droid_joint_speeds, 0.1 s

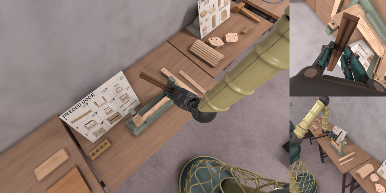R joints 139 17 7 133 42 56 -62, 675 -339 317, 64 -44 -63, 11 86 -49, 31. Torso joints 776. Base. Camera 646 -18 952, 19 -34 -92, -90 -44 -3

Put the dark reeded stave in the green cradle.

[-0.14, -0.13, -0.26, 0.11, -1.06, 0.28, -0.29, 1.00, -0.002, 0.000, 0.000, 0.00]
